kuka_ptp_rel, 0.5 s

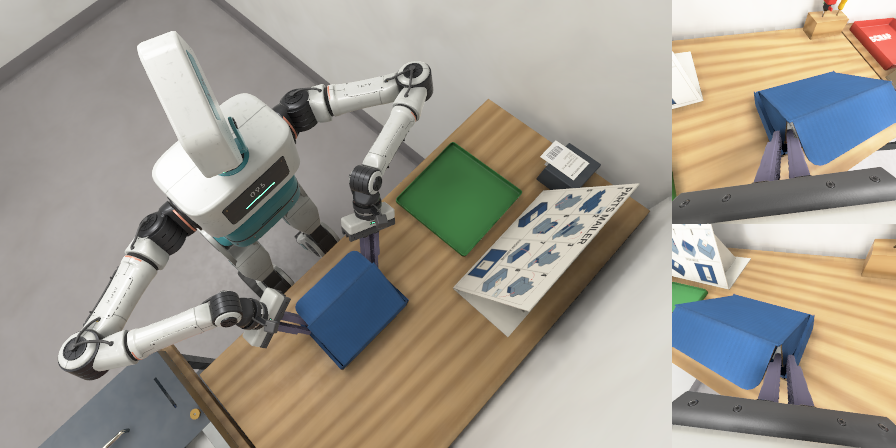R joints 118 62 -107 130 -91 59 60, 444 -151 121, 43 35 -83, 25 -93 -26, 11. L joints 107 50 -95 126 -96 62 65, 453 82 123, 41 -38 -83, -32 -91 26, 11. Torso joints 285. Base. Camera 655 -131 1212, -30 20 -93, 72 69 -8

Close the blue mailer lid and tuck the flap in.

R: PTP_REL {A1 -0.88, A2 0.98, A3 -0.97, A4 2.71, A5 -5.01, A6 -1.28, A7 1.98}
R: GRIP(9.6)
L: PTP_REL {A1 0.61, A2 0.19, A3 -2.40, A4 2.78, A5 -4.73, A6 -1.40, A7 3.07}
L: GRIP(9.3)
